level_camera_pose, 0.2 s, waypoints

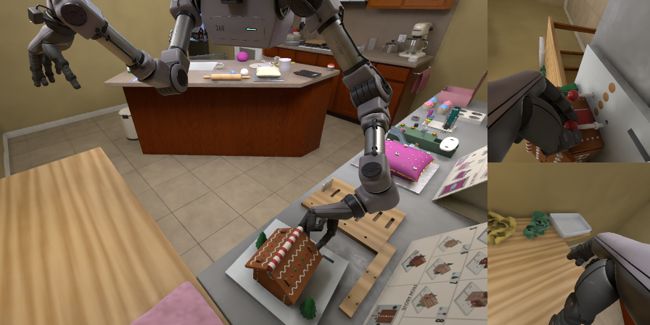R -492 172 620, -2 100 -9, -96 0 26, 96, tips 15 -12 123, 26 105 124, 5 106 125, -16 106 122, -40 102 103. L 181 548 397, -42 71 -56, 83 5 -56, 13, tips 15 -30 124, 21 -56 125, 5 -59 125, -12 -43 56, -28 -40 51. Base. Camera 630, -1 57 82, 100 1 0
R377543405498600491404500526096t500500500i500500500m500500500r500500500l500500500 L545637349458571444583505444013t500500500i500500500m500500500r500500500l500500500 B500500500

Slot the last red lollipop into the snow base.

L545637349457572445583507444000t501487496i500505499m500508496r500501501
